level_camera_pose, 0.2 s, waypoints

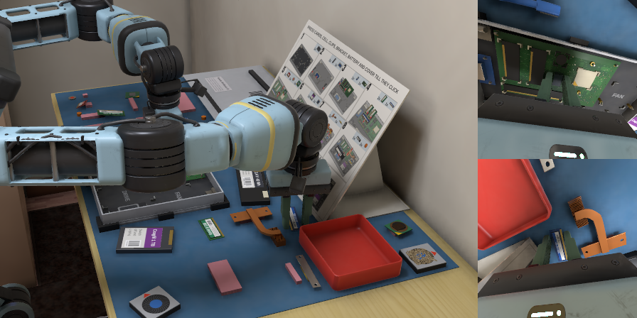R 113 722 1019, 0 100 0, -99 0 -12, 26. L -151 705 1247, 0 100 1, 34 1 -94, 21. Base. Camera 734, 0 50 87, 100 -1 0
R528681505500600500401500488026 L462676562500600501534501406021 B500500500

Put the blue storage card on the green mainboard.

R528681505501600500401501488022 L462676562501600501534501406031
